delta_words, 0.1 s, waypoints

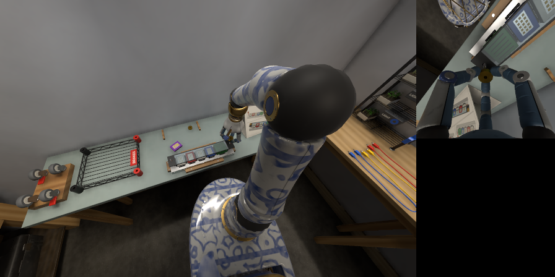R 114 568 410, 0 100 2, -54 -1 84, 22, tips 0 -19 146, 16 9 145, -17 10 146. Base. Camera 673, 0 81 58, 100 0 0

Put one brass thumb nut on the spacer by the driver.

R right 2 down 1 near 4 ccw 1 close 14t500511495i487493493m514491493 B500500500
